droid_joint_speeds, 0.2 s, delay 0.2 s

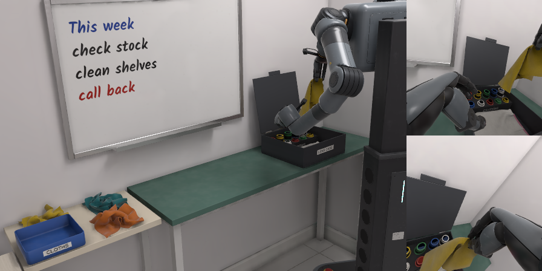R joints 100 22 -103 122 53 -94 150, 434 93 380, 16 3 -99, 92 -37 14, 0, tips 16 37 123, 24 52 125, 6 50 126, -13 48 121. L joints -59 14 -1 111 -54 26 114, 281 266 209, 45 -63 -63, -87 -47 -15, 52, tips 16 -12 124, 27 -81 125, 6 -81 125, -16 -82 121. Torso joints 860. Base. Camera -1426 887 740, 95 -12 -30, -14 -99 -5

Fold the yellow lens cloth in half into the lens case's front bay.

[-0.13, -0.16, 0.06, -0.26, 0.13, -0.22, 0.34, 1.00, 0.000, 0.000, 0.000, 0.000, 0.000, 0.000, 0.000, 0.000, 0.000, 0.000, 0.000, 0.000, 0.05, 0.00, -0.21, 0.17, -0.16, -0.54, 0.18, 0.45, 0.000, 0.000, 0.000, 0.000, 0.000, 0.000, 0.000, 0.000, 0.000, 0.000, 0.000, 0.000, 0.000, 0.000, 0.000, 0.00]
